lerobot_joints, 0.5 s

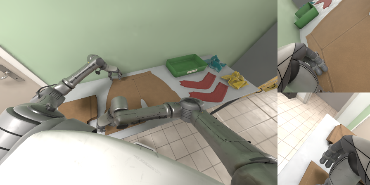R joints 58 -2 -89 112 58 -60 -5, 205 259 851, 0 -1 -100, -61 79 -1, 46, tips 14 20 134, 25 82 135, 6 82 135, -11 83 131. L joints 16 55 -13 99 77 -68 -34, 592 416 857, 0 0 -100, -62 78 0, 46, tips 13 -20 134, 25 -81 135, 6 -82 135, -11 -82 131. Torso joints 767. Base. Head 20 54. Camera 123 29 1455, 54 20 -82, 35 -94 0
{"right_j1.pos": 58.1, "right_j2.pos": -1.8, "right_j3.pos": -89.5, "right_j4.pos": 111.7, "right_j5.pos": 57.5, "right_j6.pos": -60.0, "right_j7.pos": -5.0, "right_grip.pos": 44, "right_thumb_x.pos": 13.5, "right_thumb_y.pos": 19.6, "right_thumb_z.pos": 133.9, "right_index_x.pos": 24.5, "right_index_y.pos": 81.8, "right_index_z.pos": 135.3, "right_middle_x.pos": 6.3, "right_middle_y.pos": 81.9, "right_middle_z.pos": 135.4, "right_ring_x.pos": -11.2, "right_ring_y.pos": 82.7, "right_ring_z.pos": 131.4, "left_j1.pos": 16.2, "left_j2.pos": 54.7, "left_j3.pos": -13.4, "left_j4.pos": 99.1, "left_j5.pos": 77.3, "left_j6.pos": -67.6, "left_j7.pos": -34.0, "left_grip.pos": 44, "left_thumb_x.pos": 13.5, "left_thumb_y.pos": -19.7, "left_thumb_z.pos": 134.2, "left_index_x.pos": 24.5, "left_index_y.pos": -81.4, "left_index_z.pos": 135.3, "left_middle_x.pos": 6.4, "left_middle_y.pos": -81.8, "left_middle_z.pos": 135.3, "left_ring_x.pos": -11.2, "left_ring_y.pos": -82.2, "left_ring_z.pos": 131.4, "t1.pos": 766.9, "forward.pos": 0.0, "left.pos": 0.0, "turn_left.pos": 0.0, "pan.pos": 20.2, "tilt.pos": 54.4}

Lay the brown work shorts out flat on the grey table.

{"right_j1.pos": 59.2, "right_j2.pos": -1.6, "right_j3.pos": -93.0, "right_j4.pos": 109.4, "right_j5.pos": 57.4, "right_j6.pos": -54.8, "right_j7.pos": -5.6, "right_grip.pos": 44, "right_thumb_x.pos": 13.6, "right_thumb_y.pos": 19.5, "right_thumb_z.pos": 133.9, "right_index_x.pos": 24.6, "right_index_y.pos": 82.0, "right_index_z.pos": 135.3, "right_middle_x.pos": 6.3, "right_middle_y.pos": 82.0, "right_middle_z.pos": 135.3, "right_ring_x.pos": -11.2, "right_ring_y.pos": 82.5, "right_ring_z.pos": 131.3, "left_j1.pos": 15.7, "left_j2.pos": 53.1, "left_j3.pos": -14.5, "left_j4.pos": 96.7, "left_j5.pos": 76.4, "left_j6.pos": -65.9, "left_j7.pos": -36.2, "left_grip.pos": 44, "left_thumb_x.pos": 13.6, "left_thumb_y.pos": -19.4, "left_thumb_z.pos": 134.2, "left_index_x.pos": 24.6, "left_index_y.pos": -82.1, "left_index_z.pos": 135.3, "left_middle_x.pos": 6.3, "left_middle_y.pos": -81.8, "left_middle_z.pos": 135.3, "left_ring_x.pos": -11.2, "left_ring_y.pos": -82.0, "left_ring_z.pos": 131.3, "t1.pos": 767.0, "forward.pos": 0.1, "left.pos": 0.1, "turn_left.pos": 0.0, "pan.pos": 20.2, "tilt.pos": 54.4}
